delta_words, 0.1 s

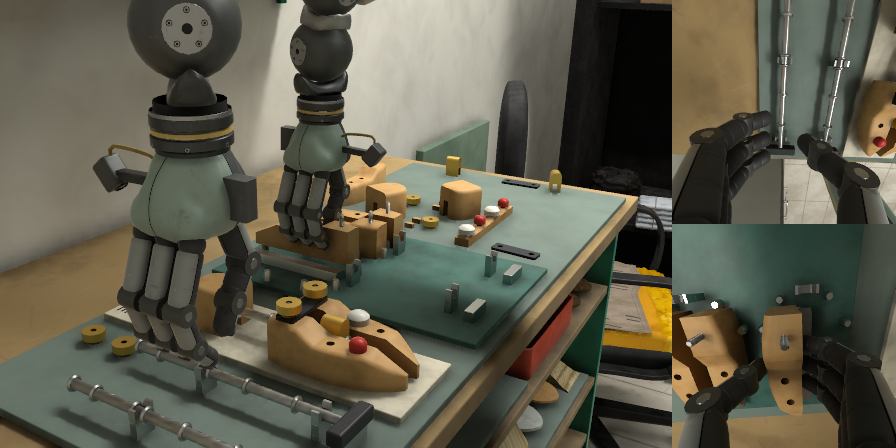R -21 350 940, -2 100 -1, -53 -1 -85, 30, tips 0 -25 144, 23 23 146, 0 23 146, -23 23 147. L -102 282 532, 0 100 0, 56 0 83, 26, tips 0 23 145, 23 -21 147, 0 -21 147, -23 -21 147. Base. Camera 1320, 0 34 94, 100 -1 0

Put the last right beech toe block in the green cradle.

R down 4 tipaway 0 close 14t500515495i500492498m500492498r500491498 L right 0 tipaway 0t500500500i500500500m500500500r500500500 B500500500
